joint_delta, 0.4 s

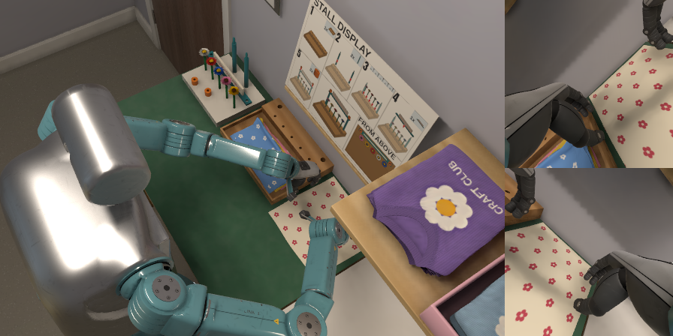R joints 68 40 -81 85 37 -55 60, 596 -229 68, 0 0 -100, 100 -2 0, 41, tips 15 18 124, 21 74 126, 4 75 125. L joints 58 -5 -60 58 11 -69 55, 599 -29 67, 0 0 -100, -100 2 0, 41, tips 15 -19 124, 21 -75 125, 4 -75 125. Torso joints 313. Base. Camera 64 -550 1399, 28 42 -86, 85 -53 2

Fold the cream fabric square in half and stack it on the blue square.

R469500492446487565489499t500500500i500500500m500500500 L535454391368553594568499t500500500i500501500m500500500 T501 B500500500
